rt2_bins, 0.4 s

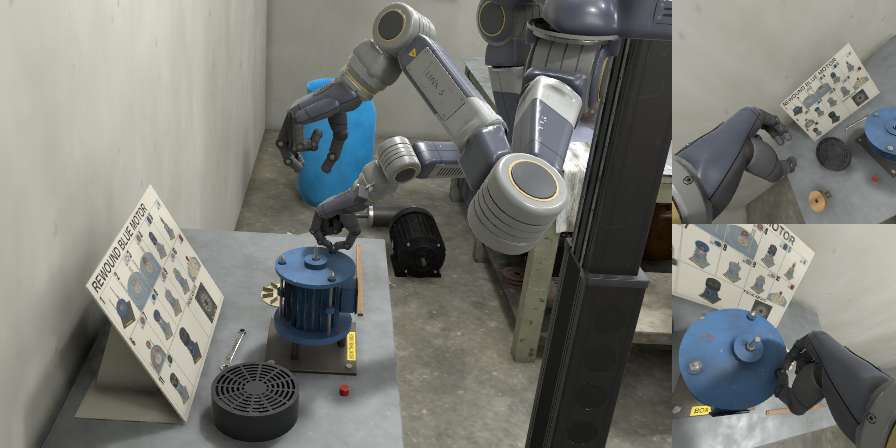R 395 -64 194, 0 0 -100, 91 -42 0, 0, tips 17 36 107, 19 56 109, 7 45 62, -10 43 56, -22 42 51. L 435 218 481, 3 1 -100, -99 11 -2, 26, tips 15 -27 124, 24 -67 125, 7 -67 125, -10 -40 66, -21 -39 59. Base. Camera 406 1308 898, -1 -90 -43, -100 -2 5

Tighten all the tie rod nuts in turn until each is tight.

0 128 128 128 128 128 128 246 123 105 144 123 149 144 128 128 128 128 128 128 128 128 128 128 128 128 128 128 128 185 128 128 128 128 128 128 128 128 128 128 128 128 128 128 128 128 128 128
